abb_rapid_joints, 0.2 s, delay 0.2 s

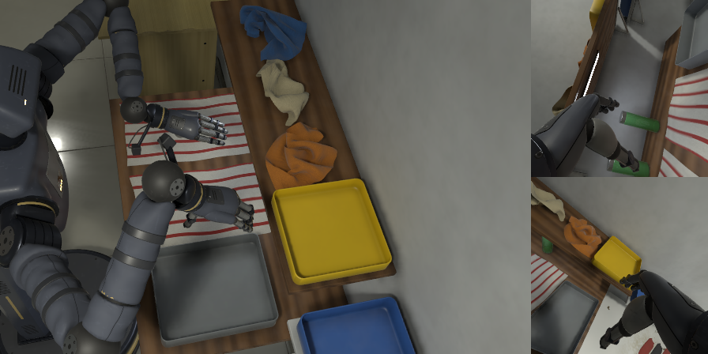R joints 136 61 -88 106 -83 98 -135, 453 -285 1392, 0 0 -100, 100 0 0, 96, tips 15 -12 123, 21 106 124, 4 106 125, -13 107 122, -28 104 102. L joints 105 46 -126 137 3 -70 73, 516 135 1092, 64 22 -73, -66 64 -40, 96, tips 15 12 123, 21 -106 124, 4 -106 125, -13 -107 122, -28 -104 102. Torso joints 782. Base. Camera 297 -816 2424, 23 50 -84, 97 -23 12
T_ROB_R: MoveAbsJ [136.2,61.0,-88.1,105.6,-83.1,98.3,-134.7], vmax, fine, tool0;
T_ROB_R: g_MoveTo 96.0;
T_ROB_R: Set_thumb [14.9,-12.0,123.1];
T_ROB_R: Set_index [21.1,105.6,124.2];
T_ROB_R: Set_middle [3.9,106.3,125.3];
T_ROB_R: Set_ring [-12.5,106.7,121.6];
T_ROB_R: Set_little [-28.1,104.3,102.2];
T_ROB_L: MoveAbsJ [105.1,45.9,-125.6,136.7,3.0,-70.3,73.4], vmax, fine, tool0;
T_ROB_L: g_MoveTo 96.0;
T_ROB_L: Set_thumb [15.0,12.0,123.1];
T_ROB_L: Set_index [21.1,-105.7,124.2];
T_ROB_L: Set_middle [4.0,-106.2,125.3];
T_ROB_L: Set_ring [-12.5,-106.9,121.5];
T_ROB_L: Set_little [-28.1,-104.4,102.2];
Set_torso [781.7];
Set_base [0.0,0.0,0.0];

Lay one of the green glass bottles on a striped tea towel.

T_ROB_R: MoveAbsJ [135.9,61.4,-88.3,106.3,-83.2,98.0,-134.5], vmax, fine, tool0;
T_ROB_L: MoveAbsJ [93.6,45.4,-124.8,127.2,-13.0,-63.0,63.8], vmax, fine, tool0;
Set_torso [785.8];
